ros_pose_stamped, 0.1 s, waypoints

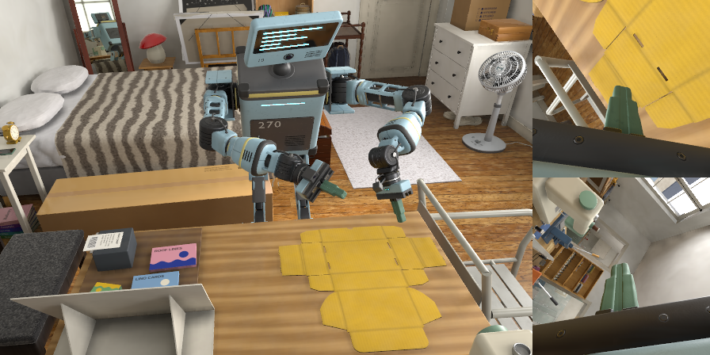R 765 95 1118, 79 61 4, -51 63 58, 0. L 646 331 921, 45 25 -86, -71 -48 -51, 0. Base. Camera 1683 -152 1767, -84 4 -54, 7 100 -3
right_pose: {position: {x: 0.7653, y: 0.0949, z: 1.1180}, orientation: {x: -0.013, y: 0.694, z: 0.428, w: 0.578}}
right_gripper: {position: 0.0000}
left_pose: {position: {x: 0.6459, y: 0.3315, z: 0.9215}, orientation: {x: -0.849, y: 0.456, z: -0.144, w: 0.224}}
left_gripper: {position: 0.0000}
base: {forward: 0.0000, left: 0.0000, turn_left: 0.000}

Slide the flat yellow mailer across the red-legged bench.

right_pose: {position: {x: 0.8023, y: 0.0471, z: 1.0619}, orientation: {x: 0.256, y: 0.716, z: 0.411, w: 0.502}}
left_pose: {position: {x: 0.6780, y: 0.3494, z: 0.9120}, orientation: {x: -0.798, y: 0.517, z: -0.169, w: 0.259}}
left_gripper: {position: 0.0004}
base: {forward: 0.0000, left: -0.0005, turn_left: 0.000}
